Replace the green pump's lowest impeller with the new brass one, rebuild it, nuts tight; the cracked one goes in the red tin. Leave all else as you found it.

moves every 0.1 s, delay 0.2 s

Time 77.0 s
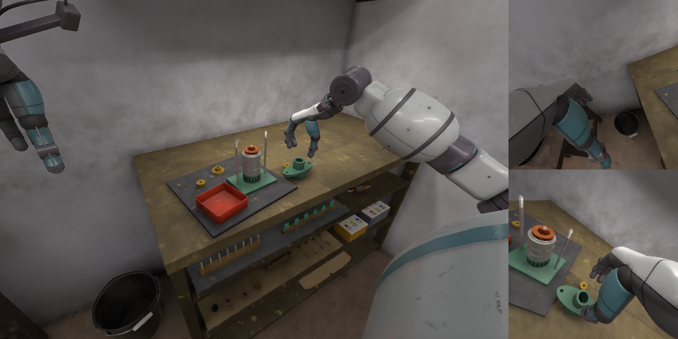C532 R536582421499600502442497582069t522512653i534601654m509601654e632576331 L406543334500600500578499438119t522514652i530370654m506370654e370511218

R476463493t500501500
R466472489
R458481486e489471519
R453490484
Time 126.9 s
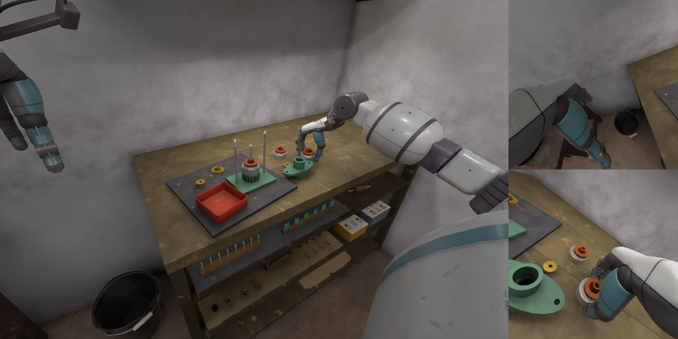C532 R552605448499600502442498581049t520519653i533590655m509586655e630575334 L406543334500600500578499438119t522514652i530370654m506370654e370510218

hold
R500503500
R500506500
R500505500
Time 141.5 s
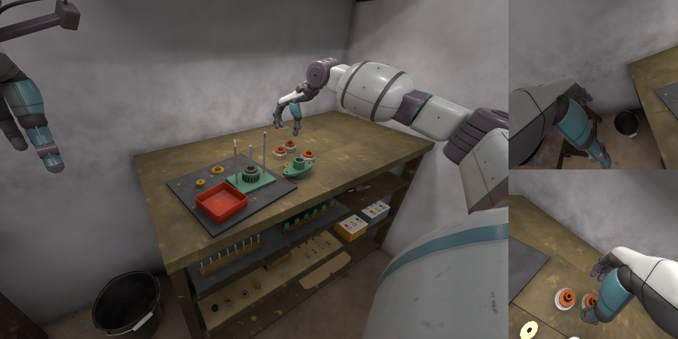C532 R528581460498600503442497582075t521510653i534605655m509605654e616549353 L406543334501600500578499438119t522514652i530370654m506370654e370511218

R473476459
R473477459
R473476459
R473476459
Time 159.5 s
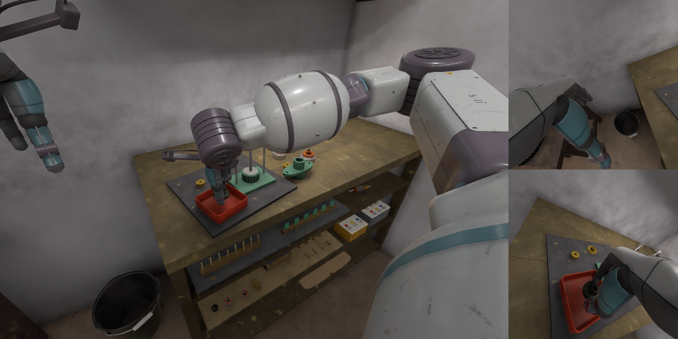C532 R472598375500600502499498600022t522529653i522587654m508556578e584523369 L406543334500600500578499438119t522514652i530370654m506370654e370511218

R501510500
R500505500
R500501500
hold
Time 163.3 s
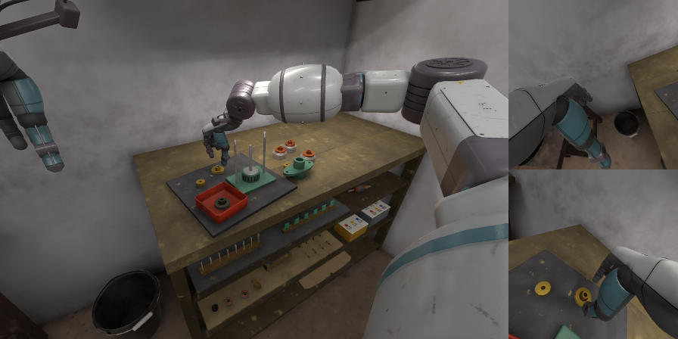C532 R463596424498600502429498570031t522522653i521594655m509554593e590527367 L406543334500600500578499438119t522514652i530370654m506370654e371510218

hold
hold
hold
Rt500496501i500506501
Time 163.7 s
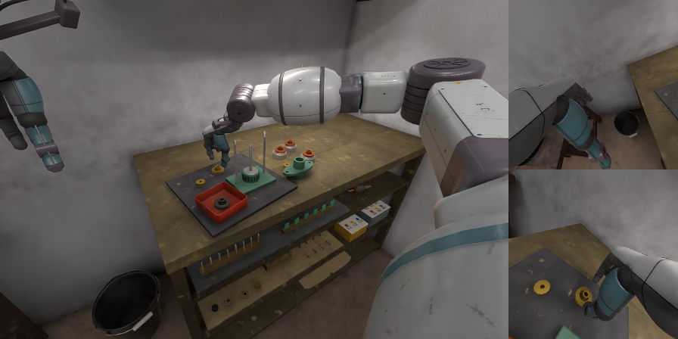C532 R463597424498600502429497570031t522522653i521594655m509554593e590527367 L406543334500600500578499438119t522514652i530370654m506370654e371510218

Rt499485502i499517501
Rt500473501i500528500
Rt500470498i500529497
Rt500478497i501519497
hold
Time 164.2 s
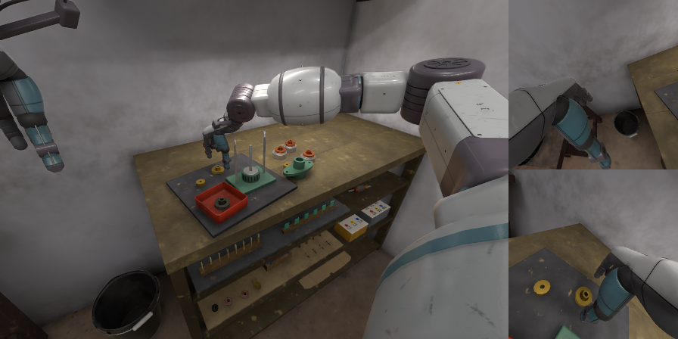C532 R463597424498600502429497570069t521498654i521621655m509554593e590527367 L406543334500600500578499438119t522514652i530370654m506370654e371510218

Rt500495499
hold
Rt500503501i500499500
Rt500509501i500496501
Rt500511501i500494501
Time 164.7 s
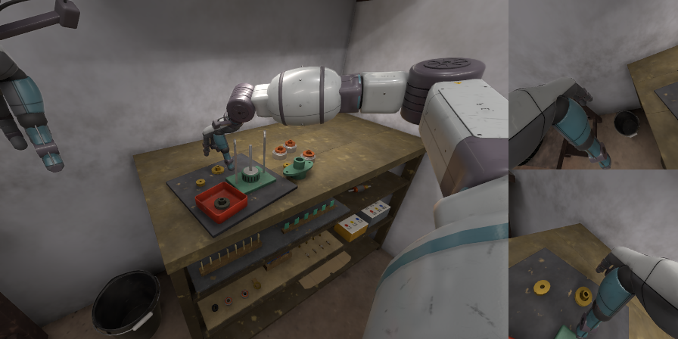C532 R463597424498600502429497570085t521486652i522628653m509554593e590527367 L406543334500600500578499438119t522514652i530370654m506370654e371510218

Rt500511501i500494500
Rt500510500i500494499
Rt500510500i500496498
Rt500511500
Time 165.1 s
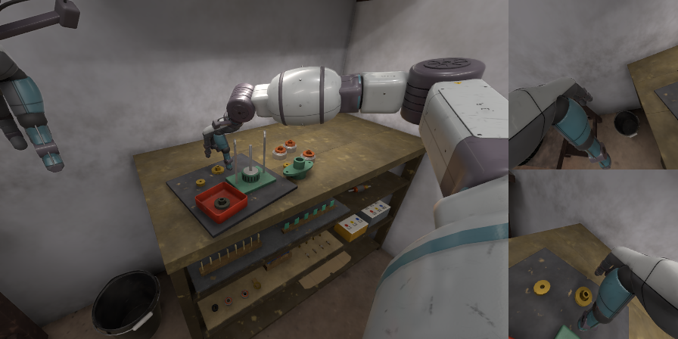C532 R463597424498600502429497570068t521497653i522616656m509554593e590527367 L406543334500600500578499438119t522514652i530370654m506370654e371510218

Rt500509499i499497499
Rt501510493i500494500
Rt502511486i500490496
Rt502510483i501489491
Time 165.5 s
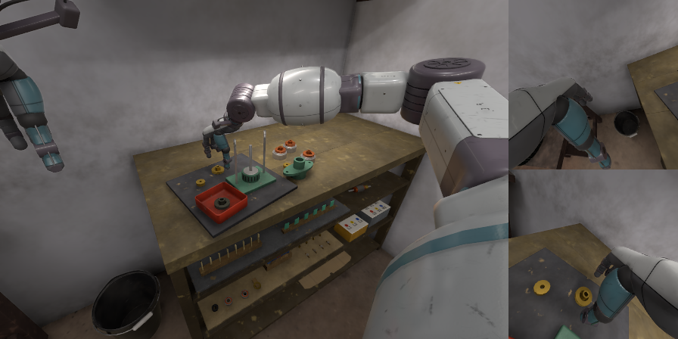C532 R463597424498600502429497570052t521511653i521611655m509554593e590527367 L406543334500600500578499438119t522514652i530370654m506370654e371510218

Ri501490486
Rt501506492i503491484
Rt500508497i502491489
Rt500508498i502491494
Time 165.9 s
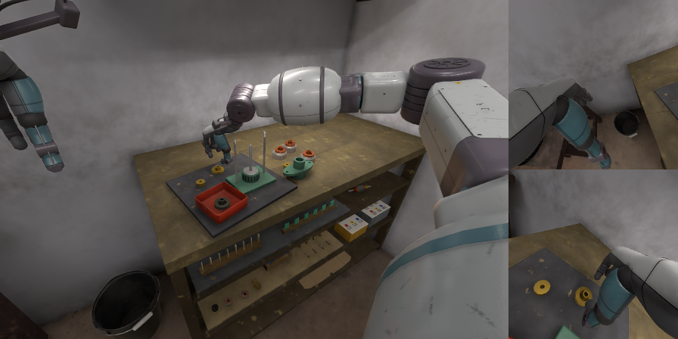C532 R463597424498600502429497570033t524522637i522598646m509554593e590527367 L406543334500600500578499438119t522514652i530370654m506370654e371510218

Rt500507499i501490499
Rt500505500i500495500
Ri500496500
Rt500501500i500498500
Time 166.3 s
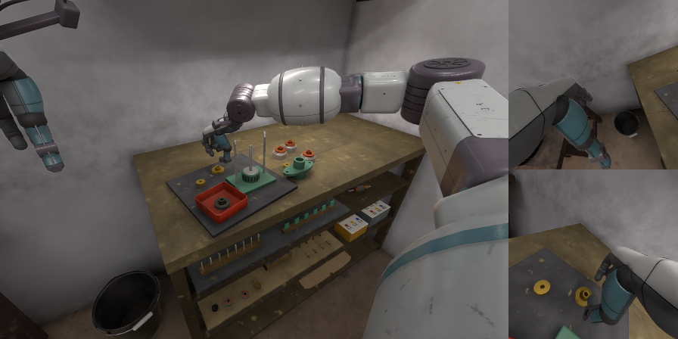C532 R463597424498600502429497570019t524531633i525586635m509554593e590527367 L406543334500600500578499438119t522514652i530370654m506370654e371510218

hold
Rt500497500
Rt501504498i501493498m500500498
Rt500501500i500499500m500500501
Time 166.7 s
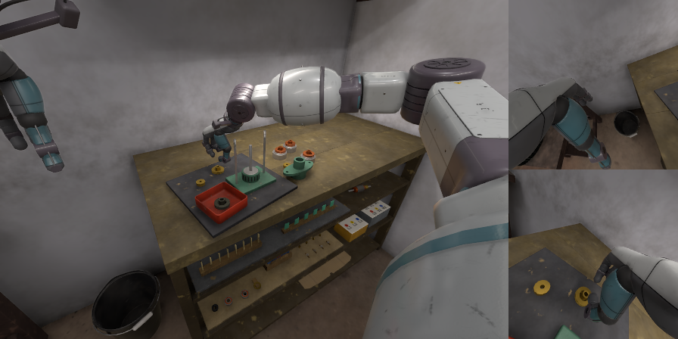C532 R463597424498600502429497570014t524533633i526582635m509554593e590527367 L406543334500600500578499438119t522514652i530370654m506370654e371510218

R500502500t500503499i500497499m500500499
R500505500t500500501i500504501m500500501
R500508499
R500508499
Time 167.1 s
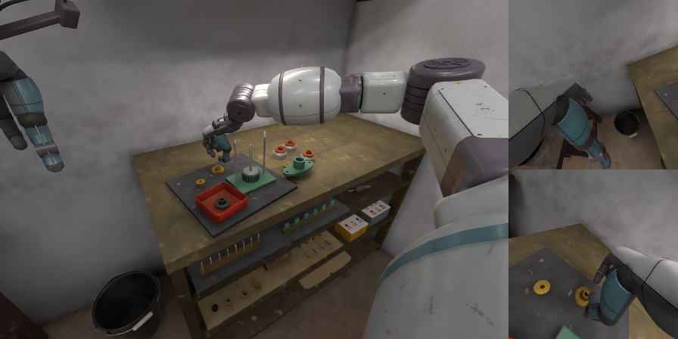C532 R463597424498600502429497570011t524535633i526579635m509554592e590527367 L406543334500600500578499438119t522514652i530370654m506370654e371510218

R500508499e500506501
R499508500i499500500e499504501
R500509500
R500508500
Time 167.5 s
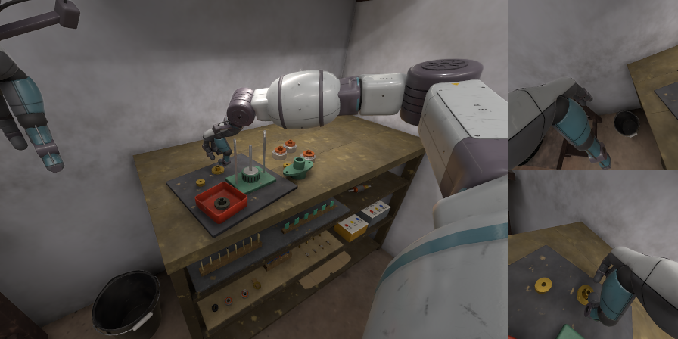C532 R463601424498600502429497570013t524535633i526582635m509554593e590528367 L406543334500600500578499438119t522514652i530370654m506370654e371510218

R500508499
R500508500
R500509500
R500509500
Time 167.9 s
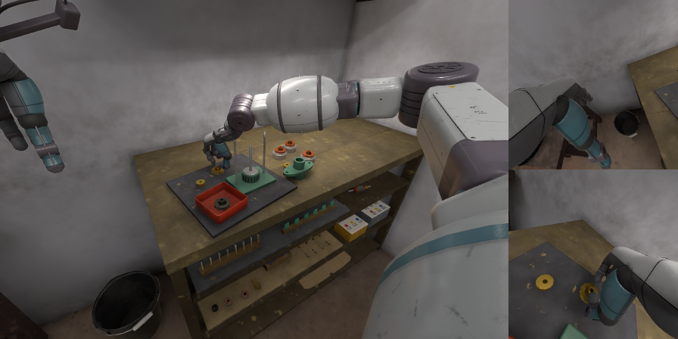C532 R463605424498600502429498570013t524535633i526582635m509554593e589529368 L406543334500600500578499438119t522514652i530370654m506370654e370511218

R500506500
hold
hold
hold
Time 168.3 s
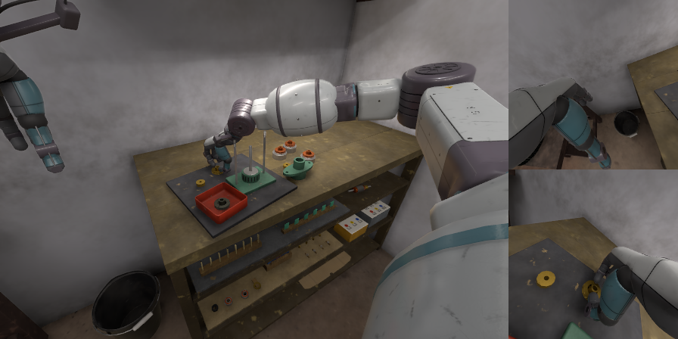C532 R463608424498600502429497570013t524535633i526582635m509554593e589529368 L406543334500600500578499438119t522514652i530370654m506370654e370511218

hold
R500501500
R500502500
Ri500500501
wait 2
Rt500502500i500498500
Rt500505500i500495500
hold
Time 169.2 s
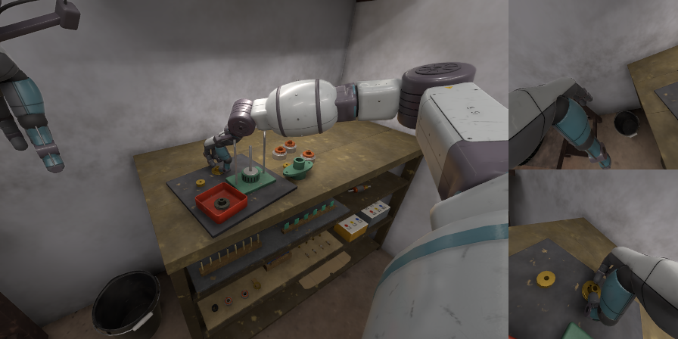C532 R462608424498600502429497570012t524535633i526581635m509554593e589529368 L406543334500600500578499438119t522514652i530370654m506370654e370511218

Rt500499500i501496500
Rt500497500i500496500
Ri500496500
Ri500496501
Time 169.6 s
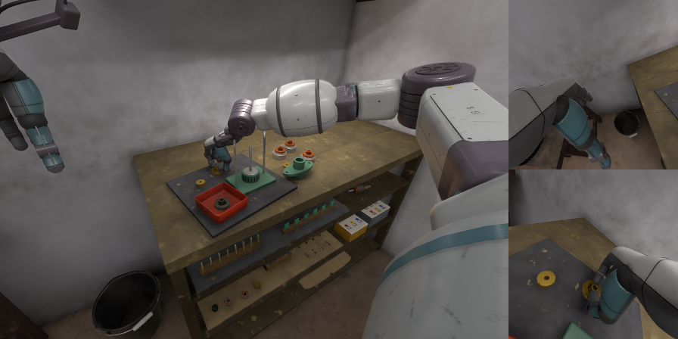C532 R463608424498600502429497570007t524537633i527575635m509554593e589529368 L406543334500600500578499438119t522514652i530370654m506370654e370511218

Ri500496501
Ri500496500
Ri500501500
Rt501509497i501494497m500500498
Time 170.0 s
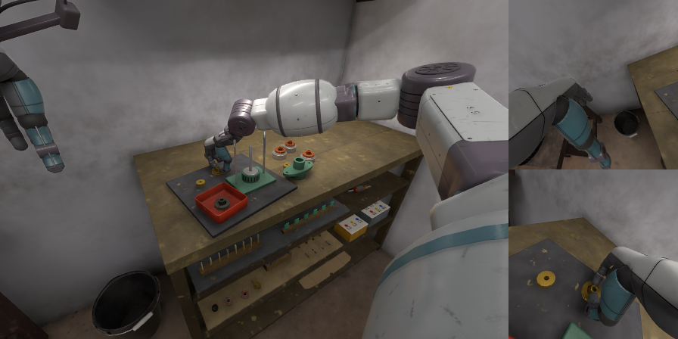C532 R462608424498600502429497570007t524535633i527571635m509554593e589529368 L406543334500600500578499438119t522514652i530370654m506370654e370511218

Rt502516494i503487493m500499496
Rt503521491i504482490
Rm500500496
Rt503520491i503482489m500500496
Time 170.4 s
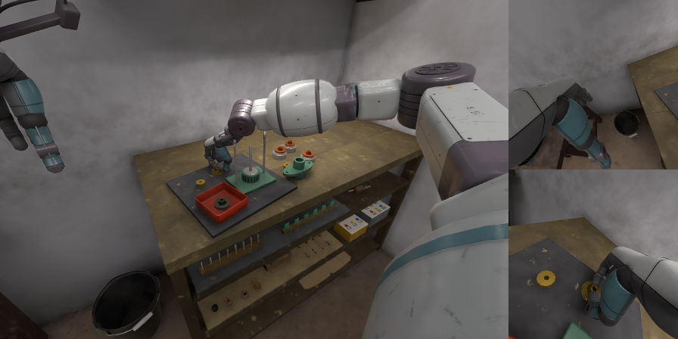C532 R463608424498600502429497570004t524538632i528570634m509554590e589529368 L406543334500600500578499438119t522514652i530370654m506370654e370511218

Ri504482490m500500496
Rm500500496
R500499500m500500496
R500492500
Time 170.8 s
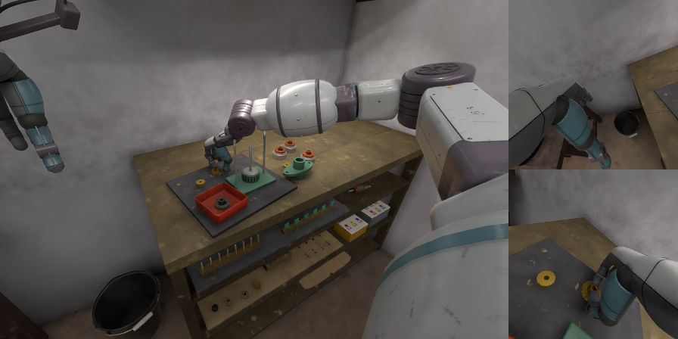C532 R463608424498600502429497570003t523538632i527570635m509554585e589530368 L406543334500600500578499438119t522514652i530370654m506370654e370511218

R500482500t503518492i503483490m500500496
R500467500t503515494i503486492
R502456499t503511496i502490495m500501497
R507450496
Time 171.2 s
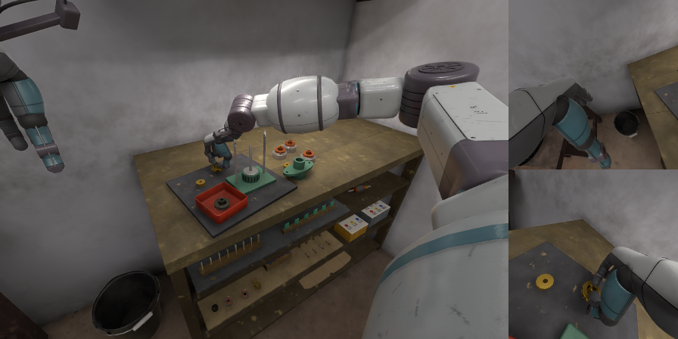C532 R463601424498600502429497570003t523539633i530569635m509554580e590528367 L406543334500600500578499438119t522514652i530370654m506370654e371510218

R514451493t504513495i500488493m500502499
R522456489500503500500t504515494i502486492
R529461485500506500500t504517492i502484490
R535467482499507499500t504519491i499483488
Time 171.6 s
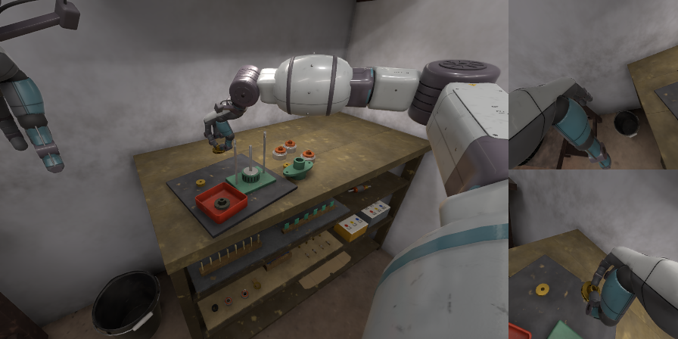C532 R468581421498600502430497571003t523539633i532569635m509556578e597528364 L406543334501600500578499438119t522514652i530370654m506370654e371511218

R538473480499507499500t505520490i495483488
R539478479499507499500
R537483481500506499500t506519491
R530493485500505499500
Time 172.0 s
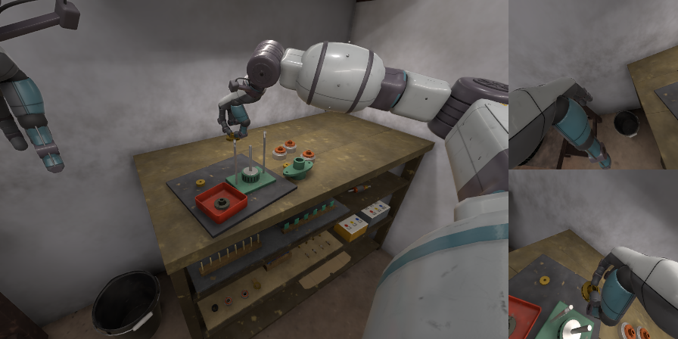C532 R484569413498600502438497578003t522539633i529569636m509556578e609539358 L406543334501600500578499438119t522514652i530370654m506370654e370511218

R522505489499504499500
R512514494e510512493
R505517497e507505495
R501511499
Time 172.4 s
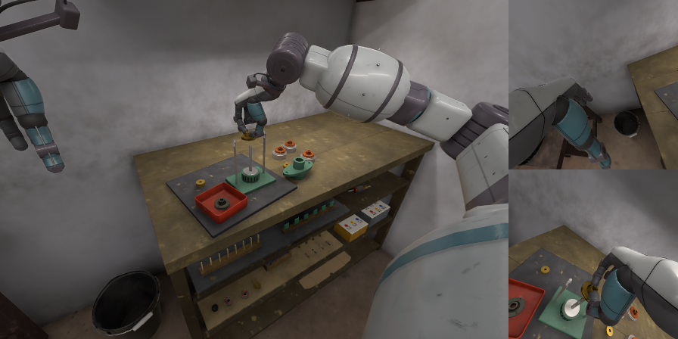C532 R493569408498600502442497582004t523539633i529569635m509556578e616548353 L406543334500600500578499438119t522514652i530370654m506370654e370511218

R500504500
hold
hold
hold
R500500499
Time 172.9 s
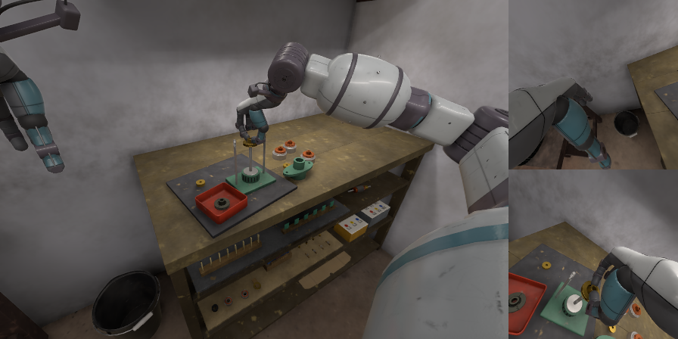C532 R494572408499600502442498582004t523539633i529569635m509556578e616548353 L406543334500600500578499438119t522514652i530370654m506370654e370511218

R500501498
R500502499
R500502501
R500503502
R500503502t506520491
R500504501
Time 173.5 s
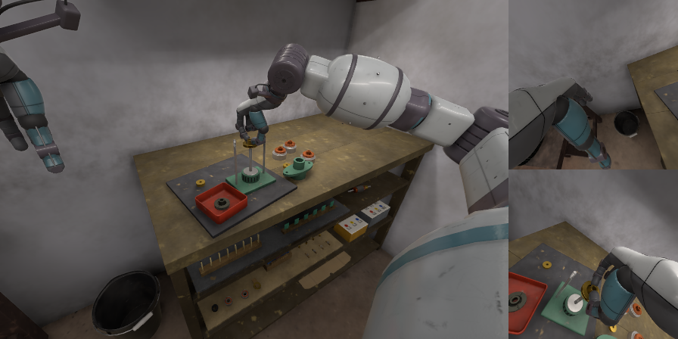C532 R494573408499600502442498582004t523539633i529569635m509556578e616549352 L406543334500600500578499438119t522514652i530370654m506370654e370511218

R500505499
R500506498
hold
hold
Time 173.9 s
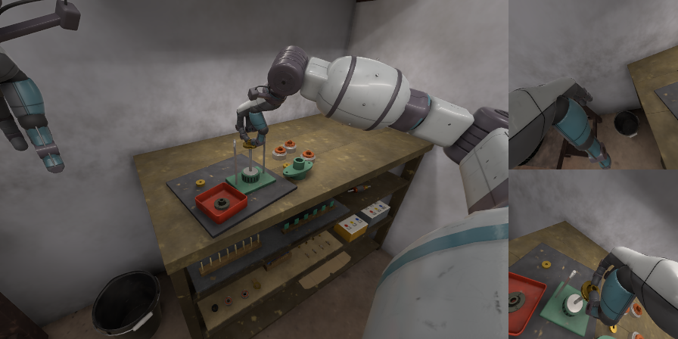C532 R494574408498600502442497582004t524539633i529570635m509556578e617549352 L406543334500600500578499438119t522514652i530370654m506370654e370511218

hold
R500509500
R500512500
R501512500
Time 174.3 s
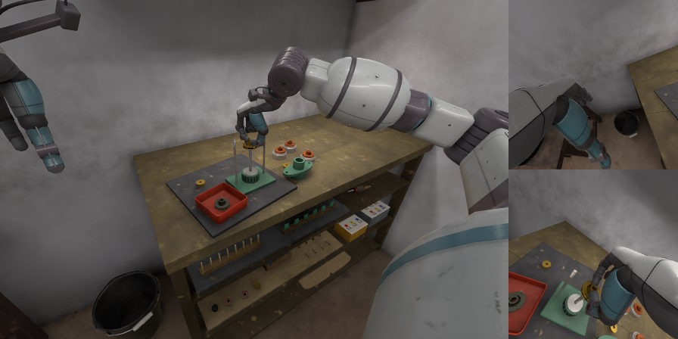C532 R494574408498600502442497582004t524539633i529570635m509556578e617549352 L406543334500600500578499438119t522514652i530370654m506370654e370511218

R500508500
R500506500
hold
R500506500
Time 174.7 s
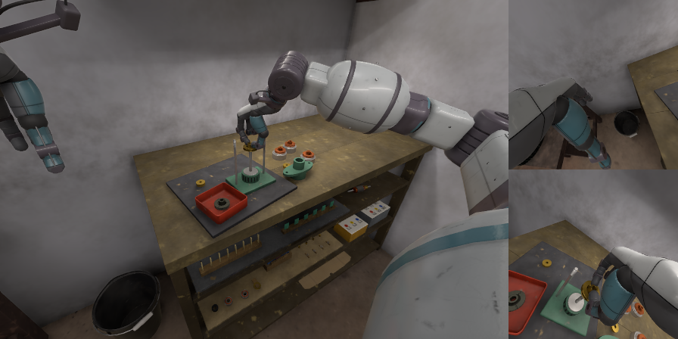C532 R494576408498600502442497582004t524539633i529570635m509556578e617550352 L406543334500600500578499438119t522514652i530370654m506370654e370511218

R500512500
R500520500
R500526500
R500529500
R500530500t506520491
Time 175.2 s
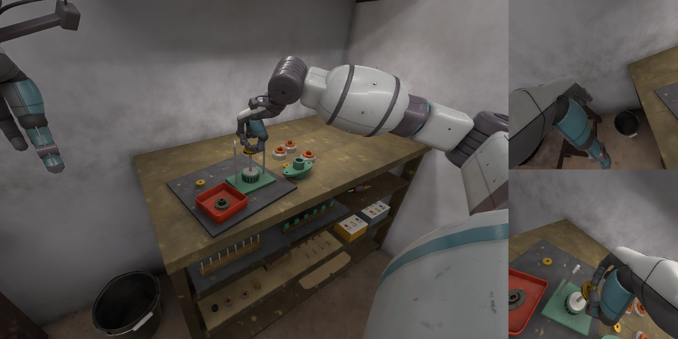C532 R494581408498600502442497582004t524539633i529570635m509556578e618551352 L406543334500600500578500438119t522514652i530370654m506370654e370511218

R500530500
R500529500
R500527500
R500522500
